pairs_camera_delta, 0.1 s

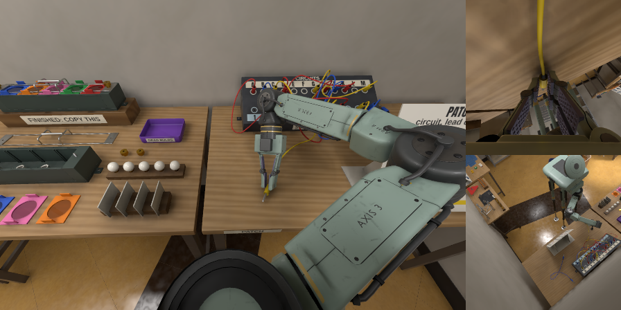R 110 85 554, -3 100 9, 86 8 -51, 15. Base. Head -2 47. Camera 1312, 0 -68 -73

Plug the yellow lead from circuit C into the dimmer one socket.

position x=-1 y=-22 z=-17 rotation rx=+1.8 ry=+1.1 rz=-0.3 grip=-15
